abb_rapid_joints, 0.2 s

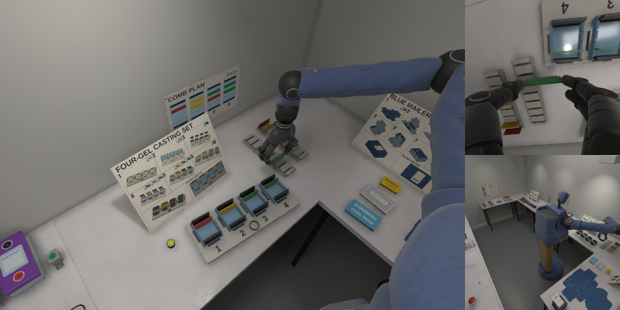R joints 109 58 -119 112 -77 2 59, 680 -424 138, 0 -6 -100, 12 99 -6, 74, tips 0 -45 177, 15 45 179, -15 57 178. Torso joints 719. Base. Camera 196 169 1001, 51 -38 -77, -55 -83 5
MoveAbsJ [109.1,57.6,-119.5,112.1,-76.7,2.0,59.3], vmax, fine, tool0;
g_MoveTo 74.3;
Set_thumb [0.0,-45.4,176.7];
Set_index [15.2,45.4,178.9];
Set_middle [-15.2,57.3,178.3];
Set_torso [718.7];
Set_base [0.0,0.0,0.0];

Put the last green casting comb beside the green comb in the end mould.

MoveAbsJ [109.6,56.9,-120.6,118.7,-76.1,1.2,67.4], vmax, fine, tool0;
g_MoveTo 59.4;
Set_thumb [0.0,-33.9,174.8];
Set_index [15.2,30.4,176.8];
Set_middle [-15.2,57.7,178.3];
Set_torso [720.6];
Set_base [0.0,-0.1,0.0];
